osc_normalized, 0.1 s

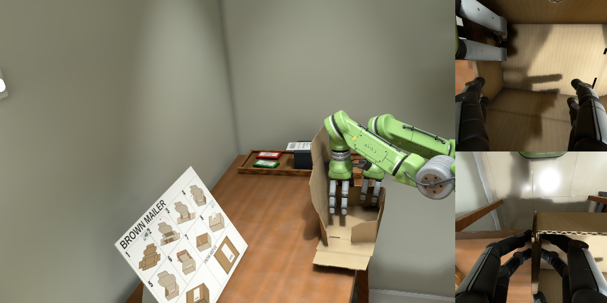R 511 -115 805, 18 0 -98, 2 100 0, 6, tips 19 -3 144, 18 19 145, -18 18 145, -18 -3 145. L 585 -24 850, 1 -9 -100, 3 100 -9, 126, tips 18 74 146, 18 -82 143, -18 -82 143, -18 74 147. Base. Camera 373 1415 1638, 34 -86 -38, -94 -32 -12

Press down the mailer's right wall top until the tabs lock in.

[0.000, 0.000, 0.000, 0.000, 0.000, 0.000, 1.00, 0.000, 0.000, 0.000, 0.000, 0.000, 0.000, 0.000, 0.000, 0.000, 0.000, 0.000, 0.000, -0.001, -0.002, 0.011, 0.000, 0.000, 0.000, -0.74, 0.000, 0.000, 0.000, 0.000, 0.012, 0.000, 0.000, 0.012, 0.000, 0.000, 0.000, 0.000, 0.000, 0.000, 0.000]
